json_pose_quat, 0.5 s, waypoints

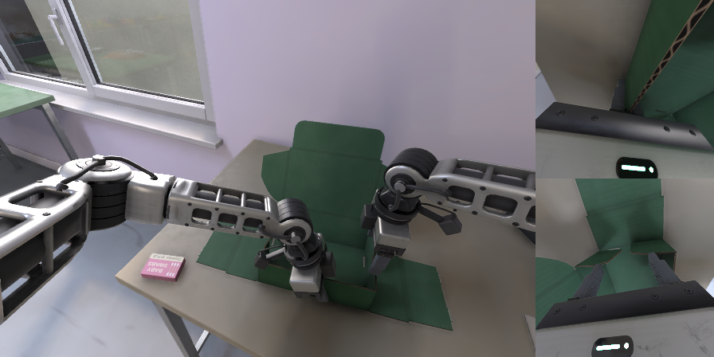R 481 -113 93, 7 0 -100, -100 1 -7, 79. L 401 -23 21, -2 -37 -93, 100 -2 -1, 3. Base. Camera 119 22 528, 76 20 -62, 25 -97 0
{"right": {"position": [0.481, -0.113, 0.093], "rotation": [0.022, -0.704, 0.710, -0.025], "gripper": 0.079}, "left": {"position": [0.401, -0.023, 0.021], "rotation": [0.128, 0.701, 0.688, -0.137], "gripper": 0.003}, "base": [0.000, 0.000, 0.000]}

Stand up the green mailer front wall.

{"right": {"position": [0.479, -0.114, 0.073], "rotation": [0.001, -0.707, 0.707, -0.001], "gripper": 0.080}, "left": {"position": [0.403, -0.022, 0.016], "rotation": [0.126, 0.697, 0.692, -0.140], "gripper": 0.020}}
